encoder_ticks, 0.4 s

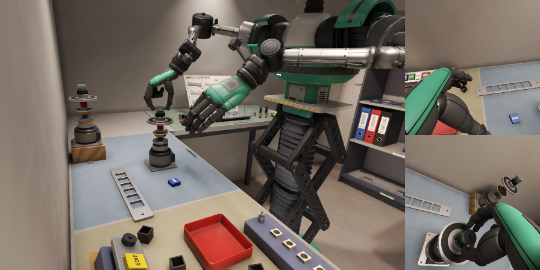R joints 107 44 -119 108 55 -67 95, 524 -167 228, 0 1 -100, 95 -32 -1, 35, tips 15 22 125, 24 72 125, 7 72 125, -10 40 66, -22 39 60. L joints 69 62 -77 119 -137 54 -88, 506 134 252, 13 -46 -88, -97 -26 0, 96, tips 15 12 123, 21 -106 124, 4 -106 125, -13 -107 122, -28 -104 102. Torso joints 348. Base. Camera 798 660 408, -46 -83 -31, -88 47 5
3267,2544,694,3279,2679,1284,3128,35,15,22,125,24,72,125,7,72,125,-10,40,66,-22,39,60,2828,2758,1169,3407,492,2668,1052,96,15,12,123,21,-106,124,4,-106,125,-13,-107,122,-28,-104,102,348,0,0,2048

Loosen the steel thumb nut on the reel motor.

3204,2344,749,3056,2871,959,3565,35,15,23,125,24,71,125,7,71,125,-10,40,65,-21,39,60,2825,2757,1167,3405,489,2664,1053,96,15,12,123,21,-106,124,4,-106,125,-13,-107,122,-28,-104,102,350,0,0,2048
